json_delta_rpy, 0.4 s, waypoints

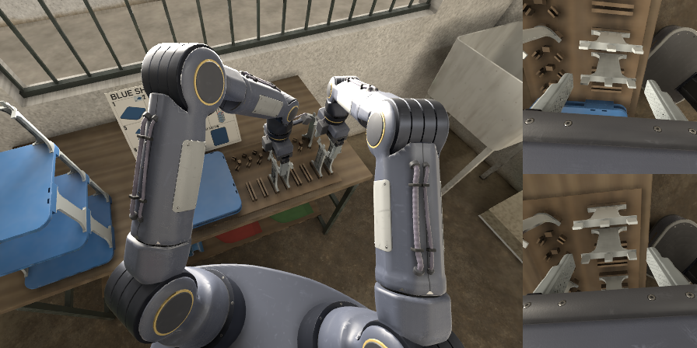R 625 -75 173, 0 0 -100, -83 -56 0, 94. L 524 75 174, 0 0 -100, -83 -55 0, 94. Base. Camera 42 16 834, 53 12 -84, 22 -98 0

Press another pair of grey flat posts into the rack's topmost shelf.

{"right": {"position": {"x": -0.4, "y": 2.0, "z": -50.0}, "rotation": {"roll": 0.0, "pitch": 0.1, "yaw": -0.9}}, "left": {"position": {"x": 0.0, "y": 0.0, "z": -52.0}, "rotation": {"roll": 0.0, "pitch": -0.1, "yaw": 0.5}}, "base": {"forward": -0.2, "left": -0.3, "turn_left": -0.1}}
